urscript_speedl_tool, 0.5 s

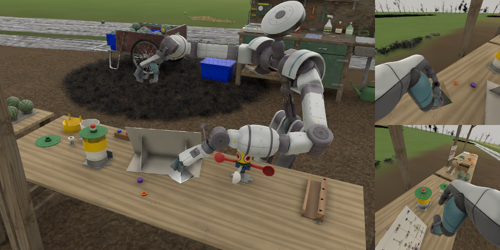R -227 631 1787, -6 93 -37, -99 0 16, 20, tips 24 30 133, 25 87 135, 8 54 93. L -22 878 1299, -34 85 39, 75 0 66, 8, tips 24 -37 133, 27 -76 136, 8 -56 79. Base. Camera 1085, 1 45 89, 100 -1 0

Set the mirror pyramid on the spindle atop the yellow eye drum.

speedl(in_tool([0.000, 0.000, 0.000, 0.00, 0.00, 0.00]), a=5) # right
rq_move(211) # right
set_thumb([0.000, 0.000, 0.000]) # right
set_index([0.000, 0.000, 0.000]) # right
set_middle([0.000, 0.000, 0.000]) # right
speedl(in_tool([0.016, 0.245, -0.130, -0.48, 0.00, 0.80]), a=5) # left
rq_move(255) # left
set_thumb([0.000, 0.000, 0.000]) # left
set_index([0.000, 0.000, 0.000]) # left
set_middle([0.000, 0.000, 0.000]) # left
set_base([0.000, 0.000, 0.000])
